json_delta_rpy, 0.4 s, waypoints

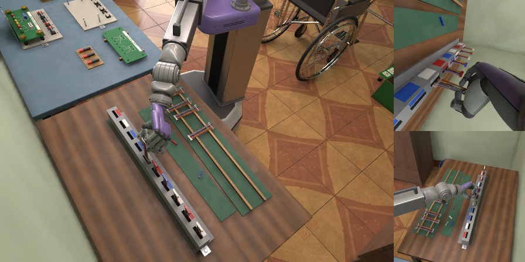R 572 668 918, 82 18 -54, -23 97 -3, 0, tips 18 33 104, 18 61 104, 7 35 81, -8 30 74, -17 32 66. Base. Camera 651 1084 1593, -30 -50 -81, -90 43 7

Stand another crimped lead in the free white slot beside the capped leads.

{"arm": {"position": {"x": 0.1, "y": -0.2, "z": -7.0}, "rotation": {"roll": 0.0, "pitch": 0.2, "yaw": -0.1}, "thumb": {"thumb_x": 0.4, "thumb_y": 1.1, "thumb_z": -0.7}, "index": {"index_x": 0.0, "index_y": -1.8, "index_z": -0.9}, "middle": {"middle_x": -0.1, "middle_y": -0.2, "middle_z": 0.4}, "ring": {"ring_x": -0.2, "ring_y": -0.1, "ring_z": -0.1}, "little": {"little_x": 0.6, "little_y": -0.1, "little_z": 0.8}}, "base": {"forward": 0.0, "left": 0.2, "turn_left": 0.0}}
